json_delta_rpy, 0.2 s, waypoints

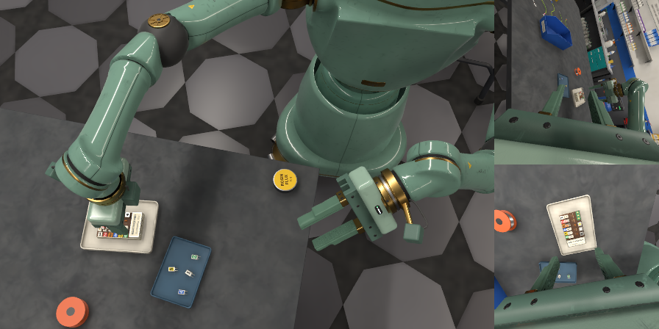R 647 -482 919, -1 -1 -100, -99 -10 1, 67. L 662 -141 1010, 50 -79 -35, -36 -57 74, 45. Camera 879 -215 1747, -40 -6 -92, -15 99 0

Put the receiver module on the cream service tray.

{"done": true}
